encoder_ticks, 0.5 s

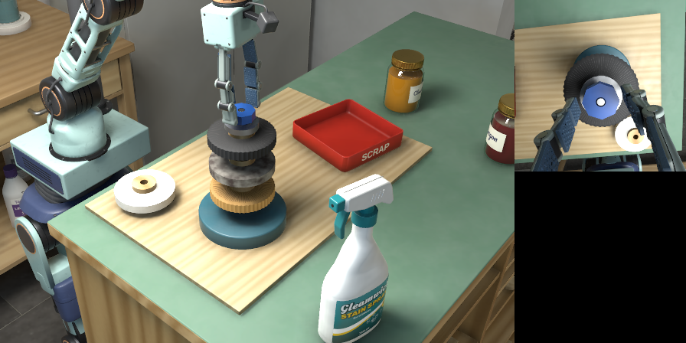R joints 1 31 0 35 1 109 170, 576 -10 272, 9 0 -100, 14 -99 1, 60. Torso joints 447. Base. Camera 1220 -732 842, -52 62 -59, 76 65 0
2061,2402,2043,2447,2055,3287,3987,60,447,0,0,2048

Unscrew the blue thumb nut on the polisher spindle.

2060,2388,2042,2485,2056,3264,3988,37,447,0,0,2048
